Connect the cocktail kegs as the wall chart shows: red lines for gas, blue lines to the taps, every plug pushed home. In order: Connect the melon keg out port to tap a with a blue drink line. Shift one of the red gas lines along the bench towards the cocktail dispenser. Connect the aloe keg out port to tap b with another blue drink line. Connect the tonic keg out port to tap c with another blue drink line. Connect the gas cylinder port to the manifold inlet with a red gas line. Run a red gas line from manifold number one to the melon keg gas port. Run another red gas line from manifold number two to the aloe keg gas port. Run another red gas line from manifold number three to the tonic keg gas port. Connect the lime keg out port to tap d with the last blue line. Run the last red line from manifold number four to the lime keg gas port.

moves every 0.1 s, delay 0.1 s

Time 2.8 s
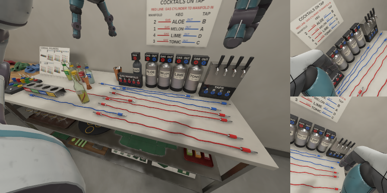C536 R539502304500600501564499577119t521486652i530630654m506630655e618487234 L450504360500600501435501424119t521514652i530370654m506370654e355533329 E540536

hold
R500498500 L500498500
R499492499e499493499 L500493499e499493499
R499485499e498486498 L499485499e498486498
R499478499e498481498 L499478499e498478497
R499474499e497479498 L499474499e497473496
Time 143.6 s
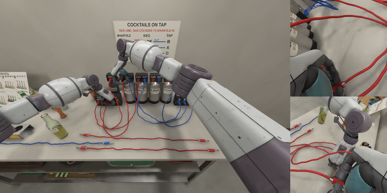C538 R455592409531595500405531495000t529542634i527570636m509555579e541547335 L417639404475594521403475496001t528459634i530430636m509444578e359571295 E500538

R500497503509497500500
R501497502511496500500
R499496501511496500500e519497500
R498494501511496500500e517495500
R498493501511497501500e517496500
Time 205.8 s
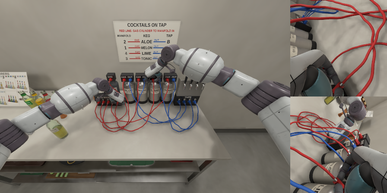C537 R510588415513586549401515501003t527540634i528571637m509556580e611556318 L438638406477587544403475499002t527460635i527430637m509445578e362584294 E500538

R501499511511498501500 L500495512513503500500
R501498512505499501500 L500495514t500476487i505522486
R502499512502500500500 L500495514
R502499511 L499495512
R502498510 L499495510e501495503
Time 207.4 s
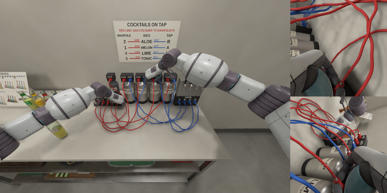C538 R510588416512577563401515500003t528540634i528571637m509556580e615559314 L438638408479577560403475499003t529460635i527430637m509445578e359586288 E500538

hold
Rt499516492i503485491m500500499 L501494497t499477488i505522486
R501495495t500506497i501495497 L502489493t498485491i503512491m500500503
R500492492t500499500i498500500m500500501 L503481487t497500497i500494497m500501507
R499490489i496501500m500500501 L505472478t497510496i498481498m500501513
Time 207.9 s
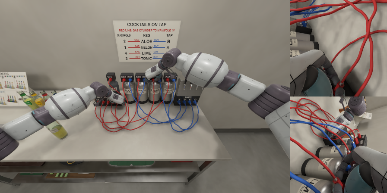C538 R510588416512577563401515501003t528540634i532571637m509556579e615558314 L438637407479577560403475499002t527460636i527430638m509445579e358585287 E500538

R499488488500500500500t500498500i499501500 L503469471t499517502i497478501
R499490490i499503500m500500501 L503465468500499499500i498486500m499500507
R500492492499501501500t498496500i499507499m500499506 L501461465t499506501
R501493492499502501500t497494500i498509499m500498509 L500457459498498499500m500500501
R504492490499502501500t497491500i498510499m500499509 L499454453498498499500e477476479
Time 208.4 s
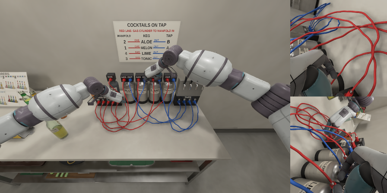C538 R510583412512577563401514501007t528538634i527575636m509556582e617557313 L440620393479577561403475498024t524473634i525410635m508446593e350579282 E500538

R507491487498503501500t498490500i498510499m500500506 L497453449498497498500e476474476
R511492484498504501500t499491499i499509499m499500504e513494491 L494456446498496498500e476475472
R517494478497506502500t499495499e520494485 L489463444497494497500e476476466
R526495472496507503500t500499499m500500501 L485469444496492496500e475475460
R536498464495509504500t500501500 L481479448495490494500e476475455
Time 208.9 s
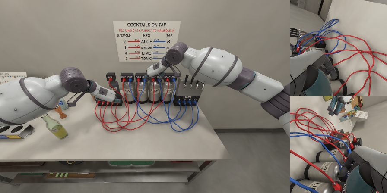C538 R515580404514579560401512508027t524525633i525589635m508554592e623554309 L437598366478579558403478492025t524473633i525410635m509446593e338567267 E500538

R544498458494511505500 L478486454494489493500
R548499454493511505500 L477490464494488494500
R549500454493511504500 L477492473494488494500
R550501455493511504500 L478492482494489494500
R550501455494511504500 L478491488495489494500
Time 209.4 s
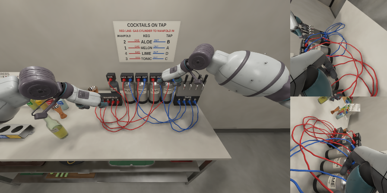C538 R537580382517585549403505525026t524526633i525590635m509554592e643554289 L426591344477585546404487475025t524473633i525410635m509446593e327555245 E500538

R549501455494511504500e536489441 L480491491495489494500
R548501456493510504500 L481491492495489494500
R545501459494510504500 L482491494496490495500
R542501463494510504500 L483491495496490495500
R538501467494509504500 L485493495496491495500
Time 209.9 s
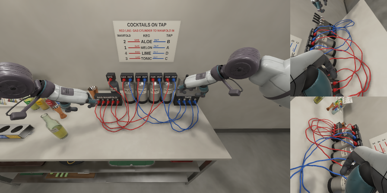C538 R562580359518591537409501542026t524526633i525590635m509554592e661549258 L416586338478591535410495458025t524473633i525410635m509446593e324547232 E500538

R534500470495508503500 L486494496496492496500
R530501473495507503500 L488495497497493497500
R527501476496507503500 L490495497497493497500
R522501480496506502500 L491495497497493497500
R519500484496506502500 L492496498498494497500
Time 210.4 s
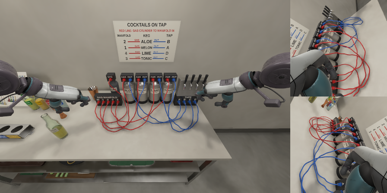C538 R579581343517595528416499555026t524526633i525590635m509554592e668544233 L410584336481595526416498445025t524473633i525410635m509446593e324542225 E500538

R515500488496505502500 L494497499498494497500
R511500491497505502500 L495498499498495497500
R506500495
R502500498
hold
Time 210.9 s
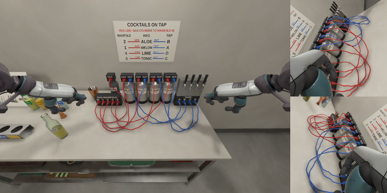C538 R586581336516596521421500562026t524526633i525590635m509554592e669541223 L407582334484596521422501438025t524473633i525410635m509446593e323540221 E500538

hold
hold
hold
L500499500
hold
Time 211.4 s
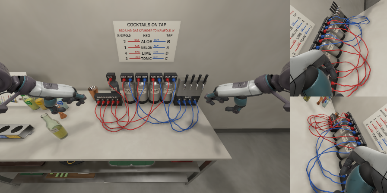C538 R586581336516596521421500562026t524526633i525590635m509554592e669541222 L407582334484596521422500438025t524473633i525410635m509446593e323540221 E500538

hold
hold
hold
hold
hold
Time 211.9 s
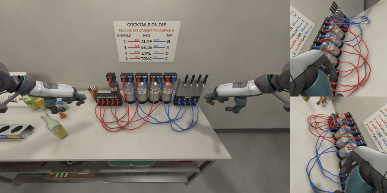C538 R586581336516596521421500562026t524526633i525590635m509554592e669541222 L407582335484596521422500438025t524473633i525410635m509446593e323540221 E500538

hold
hold
hold
hold
hold
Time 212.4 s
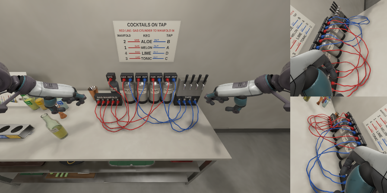C538 R586581336516596521421500562026t524526633i525590635m509554592e669541222 L407582335484596521422500438025t524473633i525410635m509446593e323540221 E500538

done
